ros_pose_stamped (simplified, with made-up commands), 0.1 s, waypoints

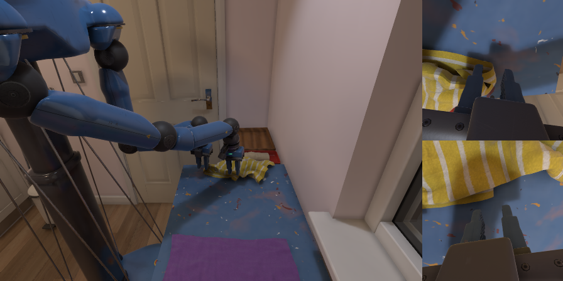R 522 206 886, 7 -2 -100, 95 -31 7, 27. L 374 265 875, 0 0 -100, -95 30 0, 28. Base. Camera 494 -612 1504, -7 87 -48, 100 6 -5
right_pose: {position: {x: 0.5223, y: 0.2061, z: 0.8864}, orientation: {x: 0.808, y: 0.589, z: 0.023, w: 0.029}}
right_gripper: {position: 0.0270}
left_pose: {position: {x: 0.3741, y: 0.2650, z: 0.8746}, orientation: {x: -0.591, y: 0.807, z: 0.001, w: 0.002}}
left_gripper: {position: 0.0278}
base: {forward: 0.0000, left: 0.0000, turn_left: 0.000}

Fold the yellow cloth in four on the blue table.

right_pose: {position: {x: 0.5224, y: 0.2061, z: 0.8871}, orientation: {x: 0.804, y: 0.594, z: 0.025, w: 0.028}}
left_pose: {position: {x: 0.3743, y: 0.2651, z: 0.8750}, orientation: {x: -0.591, y: 0.807, z: 0.001, w: 0.002}}
base: {forward: 0.0000, left: -0.0002, turn_left: -0.001}
